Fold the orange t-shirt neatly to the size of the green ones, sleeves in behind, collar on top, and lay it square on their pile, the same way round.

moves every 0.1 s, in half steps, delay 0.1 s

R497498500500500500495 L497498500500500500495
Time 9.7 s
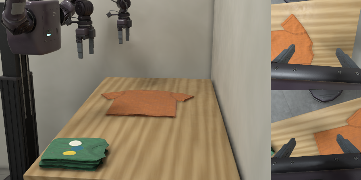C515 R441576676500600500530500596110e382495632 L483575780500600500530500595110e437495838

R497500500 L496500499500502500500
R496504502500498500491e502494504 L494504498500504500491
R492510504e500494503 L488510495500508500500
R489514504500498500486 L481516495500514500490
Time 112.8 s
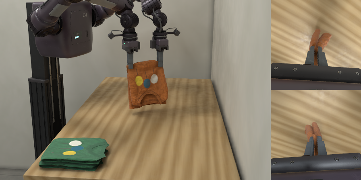C515 R493589669500600499466501594008e436498625 L528589680500600498531498405008e505502752

R510484482502476501500 L501484508503476500500e489488491
R508486484500476500500 L499484507502476501500e492492494
R508486484500478500500 L499486507502478501500e497496495
R512488486501478498500 L499488507502478501500e495494493
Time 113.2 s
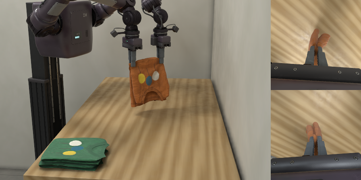C515 R496585664500600499449500586008e435496626 L528585681500600500548500412008e504499751

R510490488500478500500 L499490507500478500500e492490494
R512490486500478500500 L496492507501478498500e494494498
R514490486500476500500 L495490509500476500500
R516492487500476500500 L496490507500474500500
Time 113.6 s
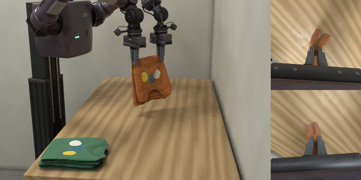C515 R499583661500600500435500576008e434494627 L528583682500600501562500421008e503498752

R516492487500476500500 L495492509500476500500
R517490486500476500500 L495492509500476500500e497494500
R516492487500476500500 L494492508500476500500e491486498
R515492489498476499500 L492492509500476500500
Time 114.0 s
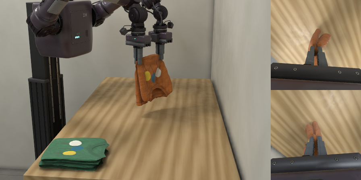C515 R503582658499600500422499563008e436493629 L528582684500600500576500434007e502496754

R513492487498478499500 L492492509500478500500
R513494490500482500500 L494494508500480500500
R513494490501484498500 L495496506500482500500
R511496491501486498500 L495496506500486500500e498498499
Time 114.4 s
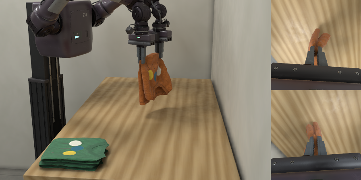C515 R506580655500600500413500550008e437492631 L527581685500600500585500448007e503496756

R508496494500488500500 L495494503500488500500e494492498
R504496498498490499500 L495494503500492500500
R501496498498494499500 L496498505500494500500e494494495
hold
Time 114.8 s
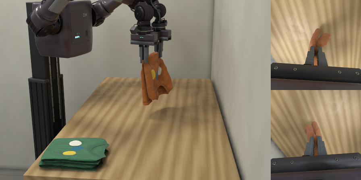C515 R508580654500600500409500542008e437492632 L526580686500600500589500454007e502494756

hold
hold
hold
hold
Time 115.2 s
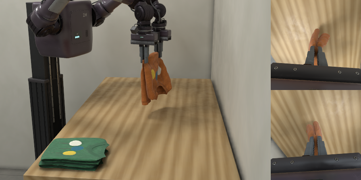C515 R509580653500600500409500542008e437492632 L526580686500600500589500455007e501494756

hold
hold
hold
hold
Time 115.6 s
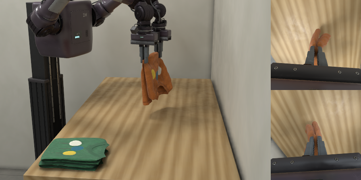C515 R509580653500600500409500542008e437492632 L526580686500600500589500455007e501494756

hold
hold
hold
hold
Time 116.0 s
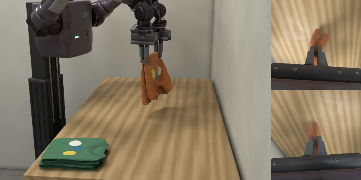C515 R509580653500600500409500542008e437492632 L526580686500600500589500455007e501494756

hold
hold
hold
hold
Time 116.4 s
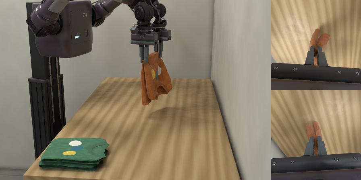C515 R509580653500600500409500542008e437492632 L526580686500600500589500455007e501494756

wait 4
B500498501
B500493502
B499487504
B499481505
B499475506
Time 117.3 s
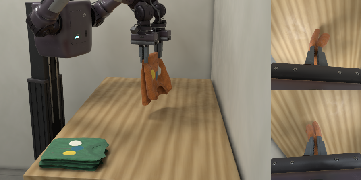C515 R508580652500600500409500541008e436492628 L525580684499600500590500456007e498494753

B499470508
B498465510
B498461511
B498456511
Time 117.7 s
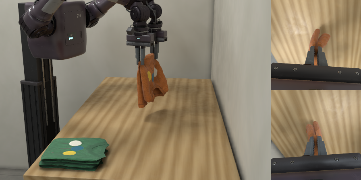C515 R503580642500600500408500539008e431492616 L519580675500600500591500458007e490494742

B499452512
B499448514
B498445515
B498442516
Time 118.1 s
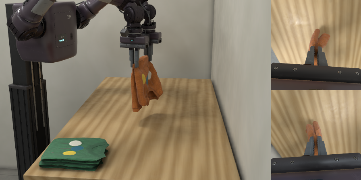C515 R496580627500600500406500535008e425492597 L511580660500600500592500462007e479494726

B498439516
B498437517
B497435517
B498434518
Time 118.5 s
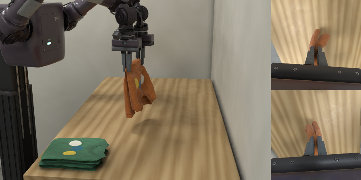C515 R488580608500600500405500530008e419492574 L502580642500600500594500467007e466494706

L497498500 B498433518
B498433518
B498433518
B498434518
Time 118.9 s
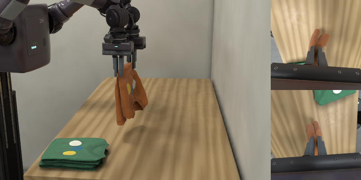C515 R481580586500600500403500525008e414492549 L492580621500600500596500472007e454494683

B498435517
B498436517
B498439517
B498441516
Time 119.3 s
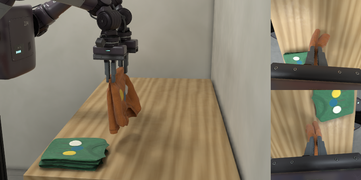C515 R475580565500600500402500520008e410492525 L485580601500600500597500477007e443494661

B498444515
B498448514
B498452513
B498455512
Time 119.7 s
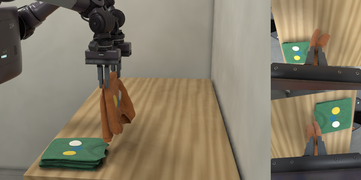C515 R471580547500600500401500515008e408492505 L479580583500600500598500482007e435494642

B498459511
B499464509
B499470508
B499475507
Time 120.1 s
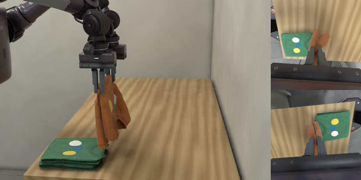C515 R468580534500600500401500512008e407492491 L475580570500600500599500485007e430494629

B499480506
B499485504
B499491502
hold
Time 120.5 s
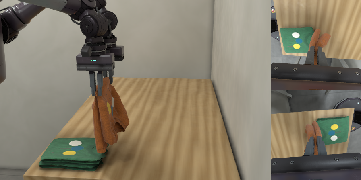C515 R468580528500600500401500511008e407492485 L474580565500600500599500486007e427494623

hold
hold
hold
hold
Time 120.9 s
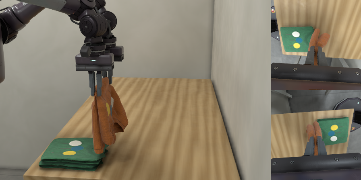C515 R468580529500600500401500511008e407492485 L474580565500600500599500486007e427494623

hold
hold
hold
hold
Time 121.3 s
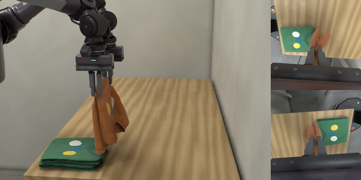C515 R467580528500600500401500511008e407492485 L474580565500600500599500486007e427494623

hold
hold
hold
hold
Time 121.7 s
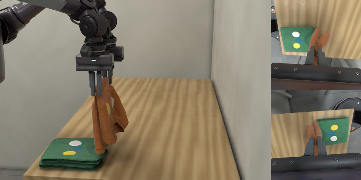C515 R467580528500600500401500511008e407492485 L474580565500600500599500486007e427494623

hold
R499502502500498500500 L499502502500498500500
R500506503 L497506503
R502512504500496500500 L498510506500496500500
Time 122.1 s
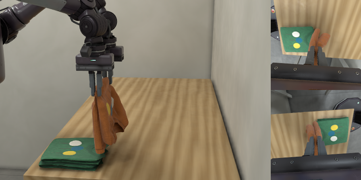C515 R468580528500600500400500510008e407492485 L474580565500600500599500487007e428494623

R506514505500494500500 L498514506500494500500
R506518505500494500500 L498518506500494500500
R503520505500494500500 L498520506501494498500
R502518504 L498518506
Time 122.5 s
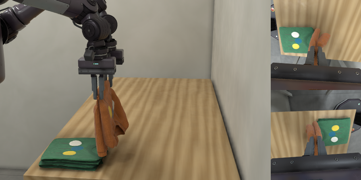C515 R469584529500600500400500506008e409494487 L474584566499600500600501491007e429496624

R500514503501498498500 L496516505500498500500
R496514502501498498500 L493514502500498500500
R493512502 L492510501
R489510501498500499500 L489508501500500497500
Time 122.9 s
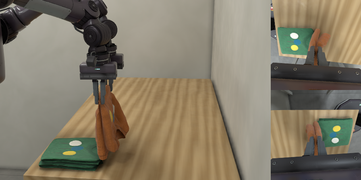C515 R470588530500600500400500504008e410496486 L473588567500600500600500492007e430498625

R483508502500500497500 L483508502
R480508502500500497500 L480508502500500497500
R479508500500500497500 L479508500
R479510500500500497500 L479510500500498497500
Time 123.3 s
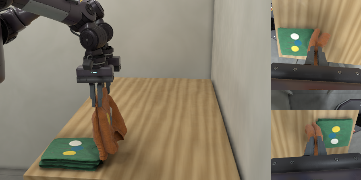C515 R466590530502600500400502504008e410496483 L470590567502600500600498492007e430498628

R479510500500500497500 L479512503498498496500
R477512502500500497500 L476512504498500496500
R475514502499500494500 L475514502500500497500
R472516503499500494500 L473516501501500496500
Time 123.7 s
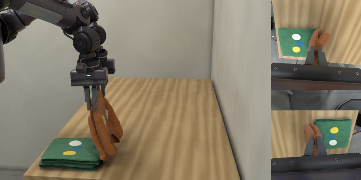C515 R462593531504600500400504504008e409497480 L466593567504600499600495492007e430499631

R470518501499500494500e496502492 L470518501499500494500
R469518500499500494500 L469518503499500494500e499502507
R467518502499500494500 L468518504499500494500
R469516503499498494500 L469516503499500494500
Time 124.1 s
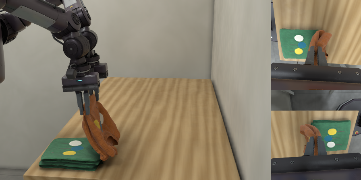C515 R456597531509600500401509504008e407497477 L460597568508600500599492492007e430500633

R472516503499500494500 L470516501499500494500
R475514502499500494500 L475514502499500494500
R477512502 L477512502499500494500
R483508502500500497500 L483508502
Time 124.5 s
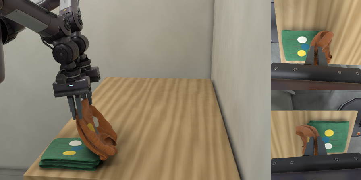C515 R450601532513599499401513504008e407498475 L454601568513599499599487492007e430501635

R487506500 L489504504
L493502502
L497500500
hold
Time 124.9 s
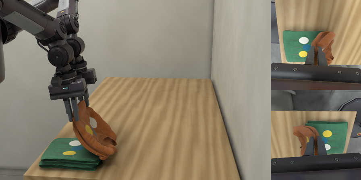C515 R448602532514599499401514504008e407499474 L452602568513599499599487492007e430501635

hold
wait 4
R494502501 L496500502500498497500
R492504501500500497500 L492504501
R486508501 L486510501500500497500
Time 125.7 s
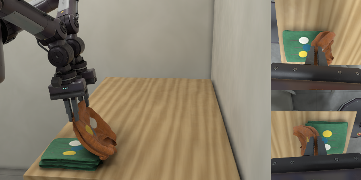C515 R448602532514599499401514504008e407499474 L452602568514599499599486493007e430501635

R480514502500500497500 L480514502500500497500
R477518502499500494500 L477518502499500494500
R475520502499500494500 L475520502499500494500
R473522501499500494500 L472522503499500494500e505504491
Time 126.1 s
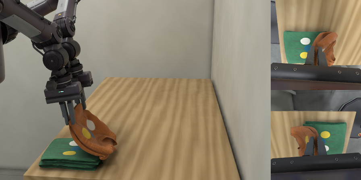C515 R444606532517598499402517504008e407500473 L448606569517598499598483492007e431503634

R472526503499500494500 L471524504499500494500
R472526503499500494500e509506508 L472524503499500494500
R472524503499500494500 L472526503499500494500
R475524502499500494500 L475526502499500494500
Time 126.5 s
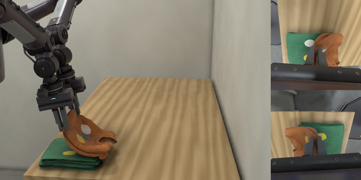C515 R439612533522598499402522504008e409502475 L442611569521598498597479492007e433504632

R476524501499500494500 L477524502499500494500
R479522500499498494500 L480522502499500494500
R483520502498500496500 L480520502
R483522502498500496500 L480520502500500497500
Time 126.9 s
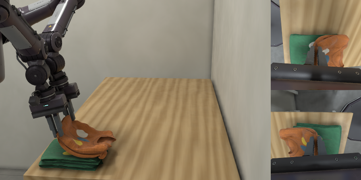C515 R434617533525597499403525504008e411505476 L438617569525597498597475492007e434507629

R483522502 L483522502499500494500
R482524500500500497500 L483524502
R483524502499500494500 L483524502500498497500
R483522502 L483522502499500494500
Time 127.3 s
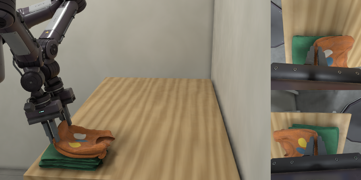C515 R431622533528596498404528504008e414509478 L434622570527596498596473493007e436511625

R483520502500500497500 L485520503e504510480
R486520501500500497500 L486520501500500497500
R487518503500500497500e510510513 L489516501500498497500
R489516501501500496500 L489516501500500497500
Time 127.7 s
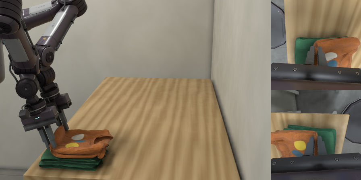C515 R428627533530595498405530504008e417512481 L431627570530595498595470493007e437514621

R489516501 L489518501498500496500
R487518500500500497500 L487518503
R489516501498500496500 L487516503501500496500
R489514501 L489514501
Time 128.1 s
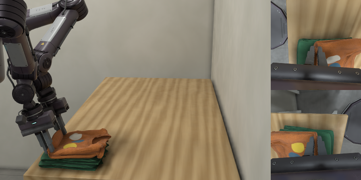C515 R426631533533595498406533504008e419515483 L429631570532595497594468493007e438517617

R489512501500500497500e505524497 L490512499500500497500
R492508501e503528487 L492508501
R494506501e502522488 L494506501
Re501514493
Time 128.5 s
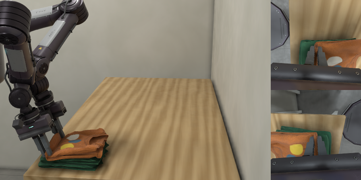C515 R424634534534594498406534504008e419520482 L428634570534594497594466493007e439519615

hold
hold
hold
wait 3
R497500500499500502505 L496498502502500501505
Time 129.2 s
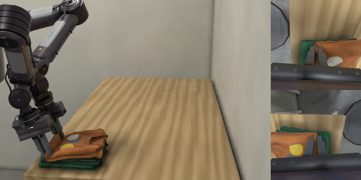C515 R424634534534594498406534504008e420520482 L428634570534594497594466493007e439519615

R494498501499500504510 L496498502502500504510
R492498501501500508500 L494498501501500508500
R492498501503500513519 L492498501500500513519
R492496501501500514500 L490498502501500514500
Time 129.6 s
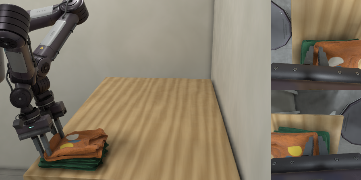C515 R423634534528596498404528504026e419520480 L427634570528596498596472492025e439519618

R490496502502500517509 L490496502500500516510
R489496501502500517500 L489496501500500516500
R489496501500500516509 L489496501502500517509
R487496503501500514500 L487496500501500514500
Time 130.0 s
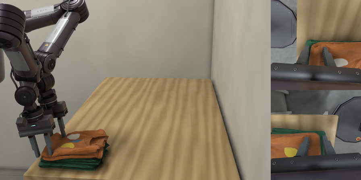C515 R421633534516599499401516504044e417519477 L425633571516599499598484492044e439518623

R487496503501500511500 L489496501501500511500
R486496501501500508500 L486496501501500508500
R486496501501500508500 L483496502501500508500
R482498503499500507500 L480498502
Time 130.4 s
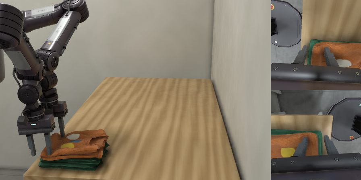C515 R418633534508600500400508504044e417519475 L422632571508600500599492492044e438518625

R479498503501500506500 L480498502501500506500e498498499
R476498504501498506500e499496502 L477498502501500506500e500498497
R475498502501500506500 L476498501501500506500
R476498501501500506500 L475498502501500506500
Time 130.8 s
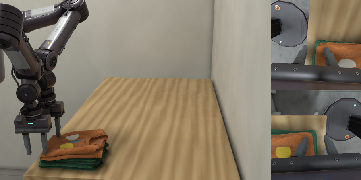C515 R414632535504600500400504504044e417519476 L418632571504600500600496492044e438518625

R477498502501500506500 L476498504501500506500
R480498502 L480498502
R480498502500500503500 L483498502500498503500
R486498501 L486498501
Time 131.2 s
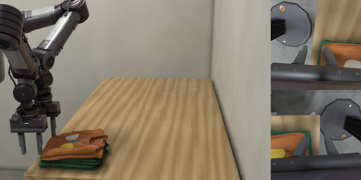C515 R410632535501600500400501504044e417519476 L413632571501600500600499492044e439519625

R490496499 L492496501499500502500
R494492498 L496492502
R497486497 L497488503
R500480497 L499480502
